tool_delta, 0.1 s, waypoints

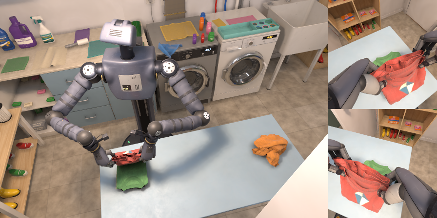R -328 1067 596, 37 81 47, 18 43 -88, 3, tips 16 41 123, 23 58 126, 3 59 125, -12 53 122, -28 54 109. L -195 1066 611, -46 81 37, -3 -43 90, 0, tips 16 -42 123, 20 -58 126, 3 -55 126, -13 -49 122, -27 -51 110. Base. Camera 1237, -5 75 66, 100 6 0

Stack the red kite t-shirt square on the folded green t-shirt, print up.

R497522503503501502497t503526487i498482493m501490496r500499500l500500500 L497478503491501497501t503476488i500519492m501509496r500499500l500499500 B500500500
